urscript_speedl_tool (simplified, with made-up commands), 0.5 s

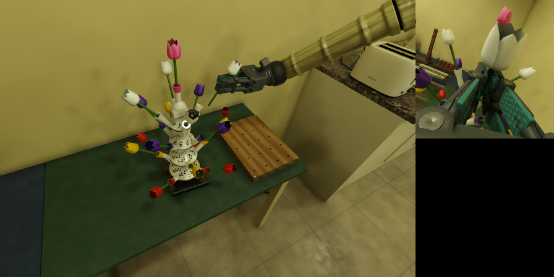R 56 337 555, -86 -9 -50, -48 -12 87, 5. Base. Camera 706, 2 72 69, 100 -3 0

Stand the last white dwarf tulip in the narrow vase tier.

speedl(in_tool([0.058, -0.014, 0.053, 0.02, 0.11, 0.06]), a=5)
rq_move(255)
set_base([0.000, 0.000, 0.000])
